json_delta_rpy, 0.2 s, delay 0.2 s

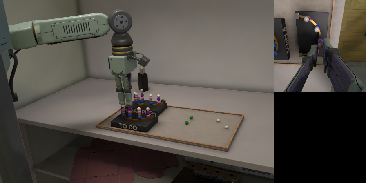R 703 -98 109, 0 0 -100, -98 18 0, 10. Base. Camera -147 -409 431, 90 29 -32, 28 -96 -8

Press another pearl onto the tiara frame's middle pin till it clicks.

{"arm": {"position": {"x": 0.0, "y": 0.0, "z": -3.1}, "grip": 0.04}}
